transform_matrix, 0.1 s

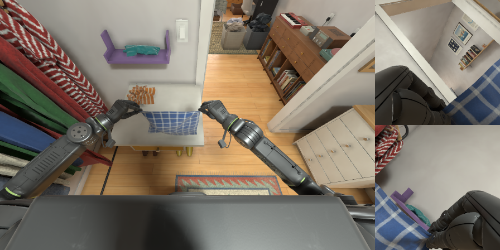R 456 -59 1124, 57 51 -64, 48 42 77, 0, tips 12 38 105, 18 44 106, 4 41 106, -10 38 102, -23 40 92. L 457 205 1124, 58 -52 -63, -47 42 -77, 0, tips 12 -33 106, 18 -41 105, 4 -39 105, -11 -39 103, -24 -40 92. Base. Head 0 57. Camera 122 1 1529, 54 0 -84, 0 -100 0
right matrix: -0.666 0.476 0.574 0.456 0.746 0.422 0.515 -0.059 0.002 0.771 -0.636 1.124; gripper: 0.000; thumb: 0.012 0.038 0.105; index: 0.018 0.044 0.106; middle: 0.004 0.041 0.106; ring: -0.010 0.038 0.102; little: -0.023 0.040 0.092
left matrix: -0.668 -0.471 0.576 0.457 -0.744 0.424 -0.516 0.205 -0.001 -0.774 -0.634 1.124; gripper: 0.000; thumb: 0.012 -0.033 0.106; index: 0.018 -0.041 0.105; middle: 0.004 -0.039 0.105; ring: -0.011 -0.039 0.103; little: -0.024 -0.040 0.092
base: 0.000 0.000 0.000
head: 0.001 1.000

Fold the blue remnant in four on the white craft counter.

right matrix: -0.653 0.510 0.560 0.461 0.758 0.434 0.487 -0.059 0.005 0.742 -0.670 1.107; thumb: 0.014 0.054 0.099; index: 0.017 0.033 0.102; middle: 0.004 0.035 0.104; little: -0.023 0.039 0.091
left matrix: -0.661 -0.502 0.558 0.462 -0.750 0.439 -0.495 0.205 0.003 -0.745 -0.667 1.108; thumb: 0.014 -0.051 0.099; index: 0.017 -0.033 0.102; middle: 0.004 -0.034 0.103; little: -0.023 -0.040 0.092
